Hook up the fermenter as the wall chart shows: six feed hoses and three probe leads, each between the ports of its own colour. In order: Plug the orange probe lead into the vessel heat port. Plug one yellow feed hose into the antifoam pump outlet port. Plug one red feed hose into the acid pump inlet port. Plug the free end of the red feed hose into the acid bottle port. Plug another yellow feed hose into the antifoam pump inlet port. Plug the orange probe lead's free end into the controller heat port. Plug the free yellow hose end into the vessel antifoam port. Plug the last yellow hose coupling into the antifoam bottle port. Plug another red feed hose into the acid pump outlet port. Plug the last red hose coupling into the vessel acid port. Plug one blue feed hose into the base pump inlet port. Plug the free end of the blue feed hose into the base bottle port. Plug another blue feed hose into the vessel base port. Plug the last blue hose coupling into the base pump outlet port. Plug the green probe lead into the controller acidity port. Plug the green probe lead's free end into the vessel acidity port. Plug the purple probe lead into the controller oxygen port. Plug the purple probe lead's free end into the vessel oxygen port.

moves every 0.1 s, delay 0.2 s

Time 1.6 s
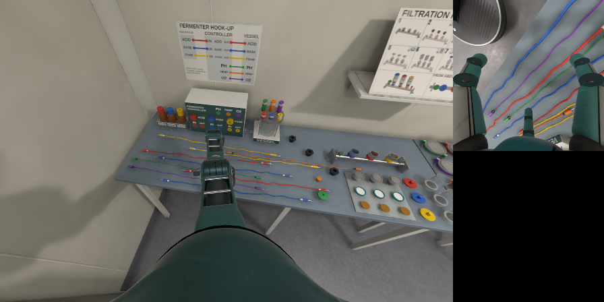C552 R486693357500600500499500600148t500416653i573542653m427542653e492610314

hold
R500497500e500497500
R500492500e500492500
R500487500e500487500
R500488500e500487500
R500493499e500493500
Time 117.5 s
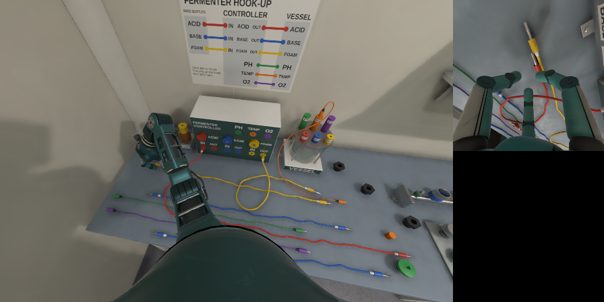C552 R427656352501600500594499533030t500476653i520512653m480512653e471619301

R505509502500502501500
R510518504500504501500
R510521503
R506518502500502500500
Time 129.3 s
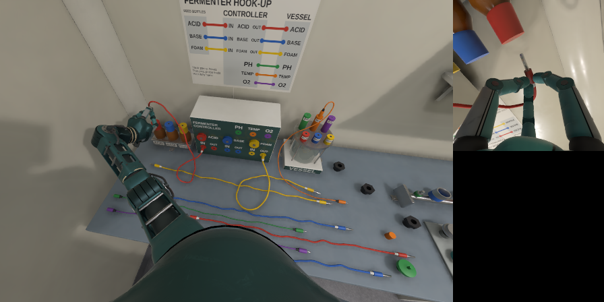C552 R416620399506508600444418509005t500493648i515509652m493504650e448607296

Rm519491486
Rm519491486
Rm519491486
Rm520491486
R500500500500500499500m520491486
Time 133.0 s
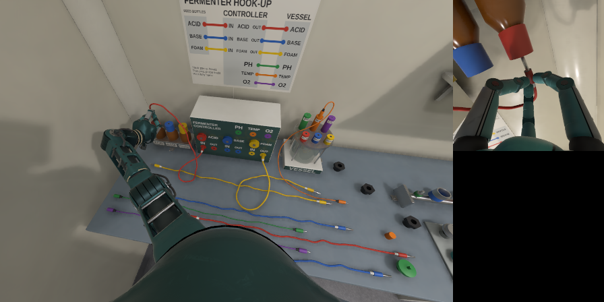C552 R416626401500510600436424508005t500493648i515509652m493504650e450608297

Ri472485480m521493485
Ri472485481m521493485
Ri472485481m521493485
R501500501i472485481m521493485
Ri472485481m521493485
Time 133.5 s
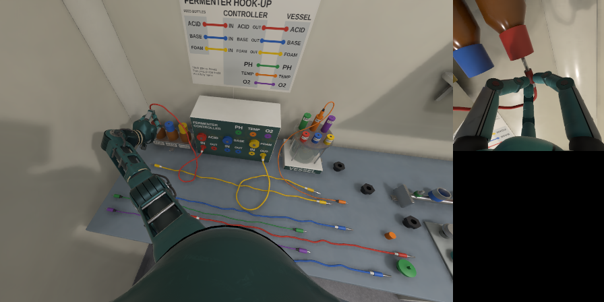C552 R416627401500510599436424508005t500493648i515509652m493504650e450608297

Rt501509495i472485481m521493485
Rt501509495i471485481m521493485
Rt501509495i471485481m521493485
R500502501t501512492i467483476m525490481
R500505501t501513491i466482474m526490479
R501507500t501513491i466482474m526490479
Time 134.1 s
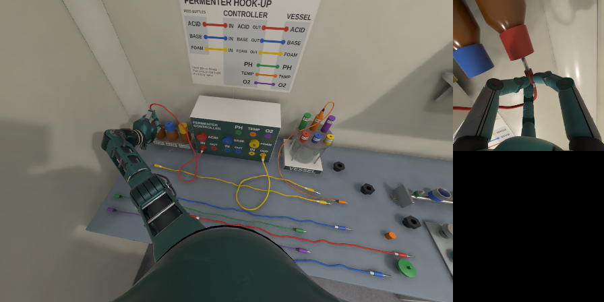C552 R416627401500510599436424508005t500493648i515509652m493504650e450608297

R501509500t501513491i466482474m526490479
R500509500t501513491i466482474m526490479
Rt501513492i466482475m526490479
Rt501513492i466482475m526490479
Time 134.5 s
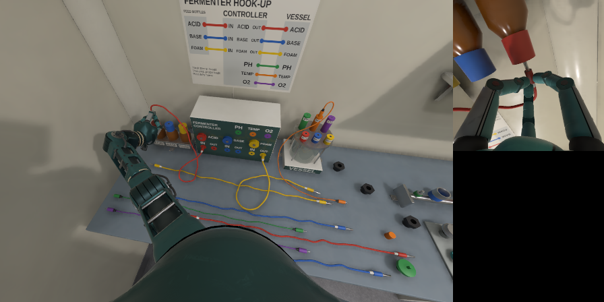C552 R416628402500509600436423507005t500494648i515509652m493504650e450608297

R500507501t501513492i466482475m526490480
Ri466482474m526490479
R501508502496500500500t501513492i466482475m526490479
R501508503493500501500t501512492i466482475m526490479
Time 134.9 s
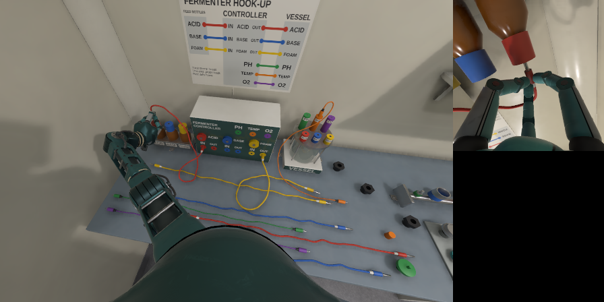C552 R416629402500509600436423507005t500494648i515509652m493504650e449607297

R501509503492500500500t501512492i466482475m526490479
Rt501512492i466482475m526490480
Rt501512492i466482475m526490480
Rt501512492i466482475m526490480
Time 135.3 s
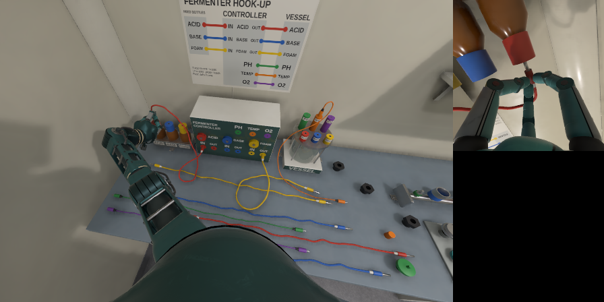C552 R416629402500515599437423511005t500494648i515509652m493504649e449606299

Rt501512492i466482475m526490480
R500510501502500499500t501512492i466482475m526490480
R500512499509500497500t501512492i466482474m526490479
R499512498510500497500t501512492i466482474m526490479
R500511499505500498500t501512492i466482474m527490479
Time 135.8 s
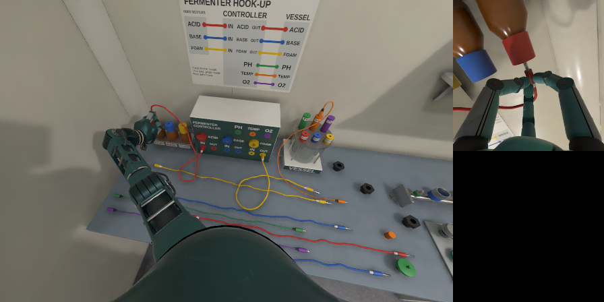C552 R416629402500511599437423508005t500494648i515509652m493504650e449606299

Rt501512492i466482474m526491479
Rt501512492i466482474m526491479
Rt501512492i466482474m526491479
R500505501t501518487i459478462m533486470
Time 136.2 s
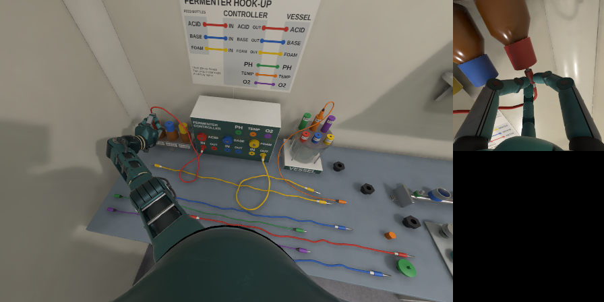C552 R416630401500503600435424502005t500494648i515509652m493504650e450609296

R500509501t501520485i457477459m534485467
R500513500t501520485i457477459m535485466
R501517499t501520485i458478461m535485466
R501518500t501520485i458478461m535485466
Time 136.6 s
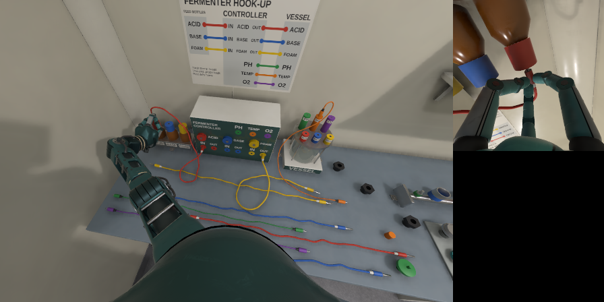C552 R416631401500502600435424502004t500494648i515509651m493504649e449608297

R501517502t500522483i460477464
R501516503
R499510502
hold
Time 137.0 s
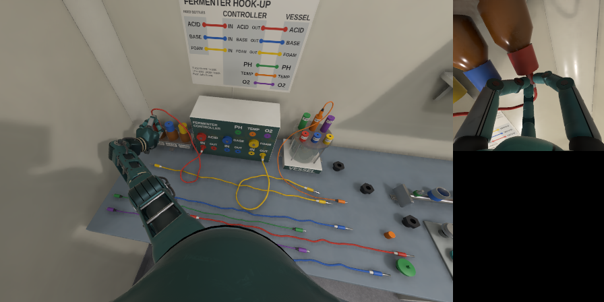C552 R416633401500502600435424501004t500494648i515509651m493504649e449607297

hold
R500503501t500517488i467481475m526485477
R500498500t500506497i487493494m510494494
R501497500t500499500i500500501m499500500
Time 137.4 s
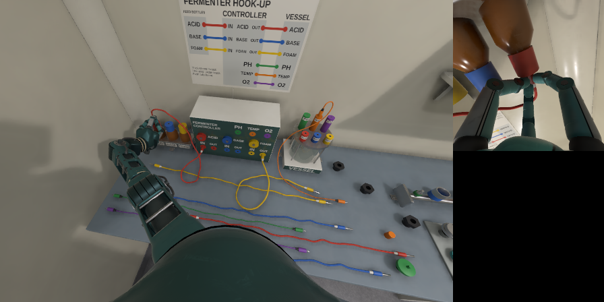C552 R416634401500502600435424502004t500494648i515509651m493504649e448606298

R501496500i501500500m499501500
R501494499t500498500i501500500m498501500
R500492496t500498500i501501499m498501500
R500493490t500493501i504502499m493504500
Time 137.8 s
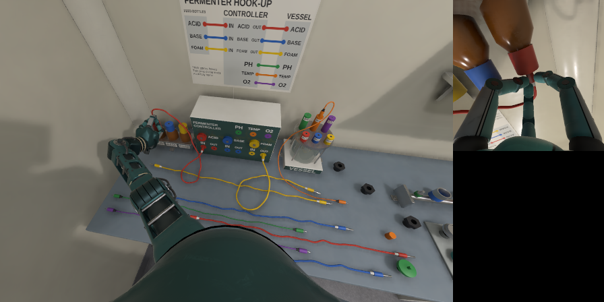C552 R416633400500504600435424503008t500493648i517510653m492505650e450609296

R500494485t500490503i505503500m491505502
R500493484t500489503i503502500m491505502
R500491486t500492503i500500501
R500494491m497502501
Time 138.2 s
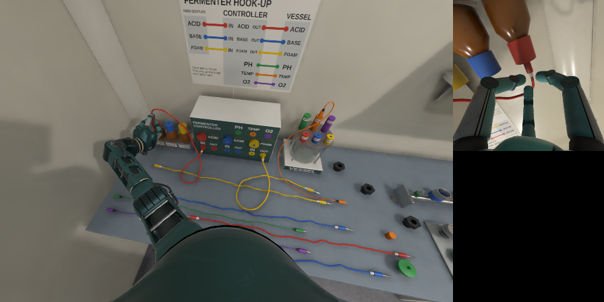C552 R416629396500504600435424503022t500484650i521512652m485509651e451614292

Rt500497501m498501501
hold
hold
hold
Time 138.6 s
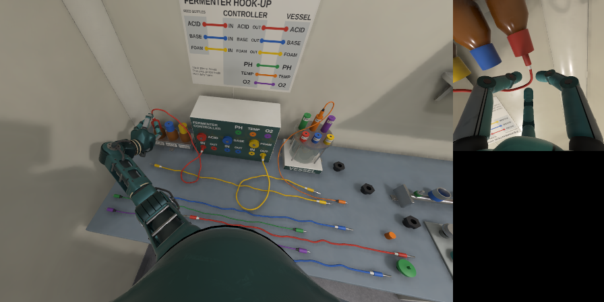C552 R416627392500504600435424503029t500477652i520512653m480511652e452617289

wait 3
R500500500
hold
hold
R506499495501503503500t500501500i498499499m501499500
R513497490503506507500t500509496i487493494m512493494
R519496486504509510500t500502500i498499500m502499500
R524495484504512512500t500507497i491495496m509495496
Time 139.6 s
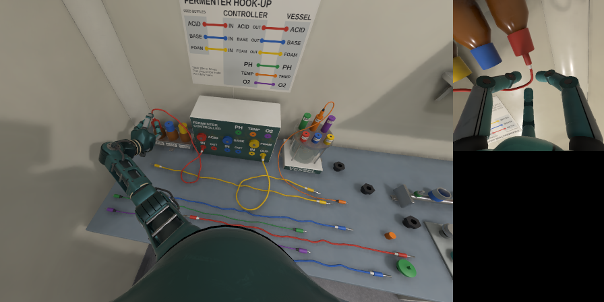C552 R417627392502503600436423503029t500477652i520512653m480511652e452618289

R527495484505512513500t500516492i481489488m519489488
R528494485505512512500t500501500i498499500m501499500
R529494486504513512500t500492504i510506505m490506505
R529494487505513513500
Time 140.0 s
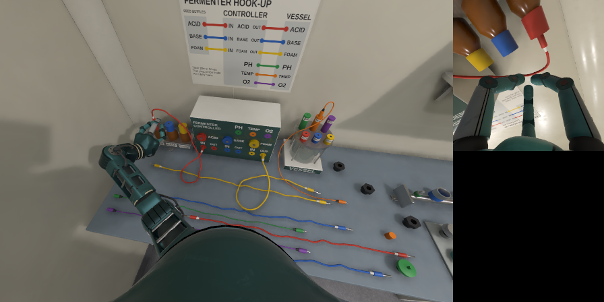C552 R427625385517498598451413507003t500488648i508504647m492504647e456623285

R530494488505513513500i507504503
R530495489505513512500
R530495489505513512500
R530496489504513512500
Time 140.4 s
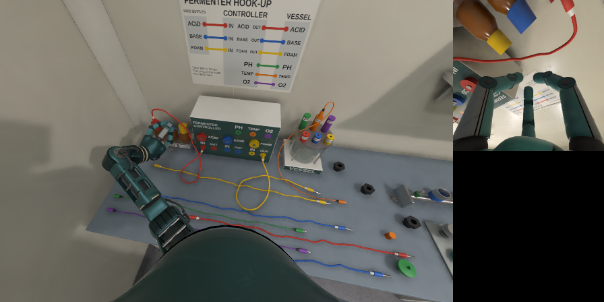C552 R441622379537497593471405508022t500480652i517510652m483510652e460627282

R530496489504513513500
R531498490505513513500
R531499490505513512500
R531499490505513512500
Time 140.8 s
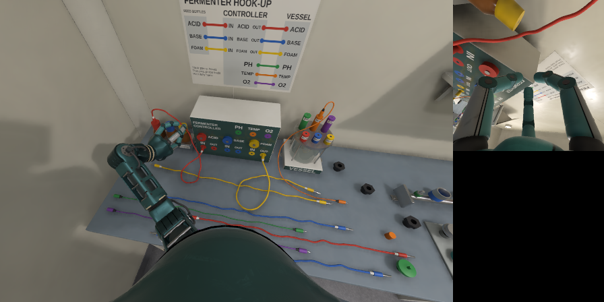C552 R455620374554500584491401506024t500480652i517510652m483510652e463630282

R531500489505513512500
R532501489505512512500
R531501490506512512500
R532502490506513512500
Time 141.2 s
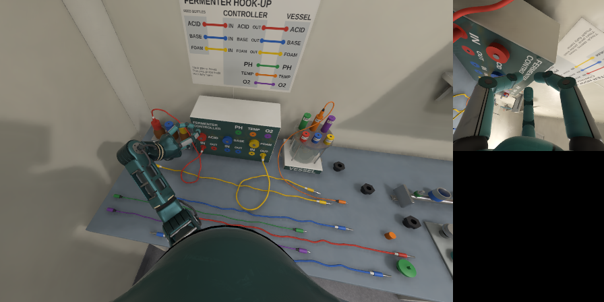C552 R469620369569505572510401498024t500480652i517510652m483510652e468632282

R532504490505513512500
R531504490505513512500
R531505489505513512500
R531505489505512512500
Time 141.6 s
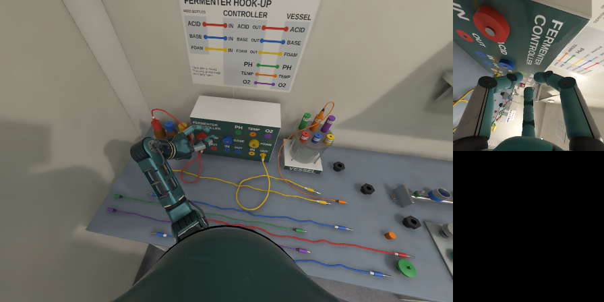C552 R483622364580514559527405486024t500480652i517510652m483510652e473634282

R531506489506512513500
R532507489506513513500
R531507489505513512500
R530507490505512512500
